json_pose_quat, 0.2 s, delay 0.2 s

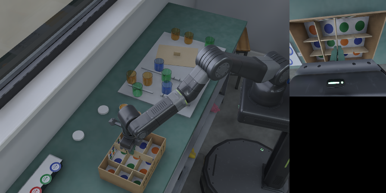R 593 463 914, 0 0 -100, -16 -99 0, 2. Base. Camera 310 1194 2066, 20 -66 -72, -96 -28 -1
{"arm": {"position": [0.593, 0.463, 0.914], "rotation": [0.002, 0.997, -0.083, 0.002], "gripper": 0.002}, "base": [0.000, 0.000, 0.000]}

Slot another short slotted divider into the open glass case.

{"arm": {"position": [0.593, 0.463, 0.876], "rotation": [0.001, 0.997, -0.083, 0.003], "gripper": 0.000}}
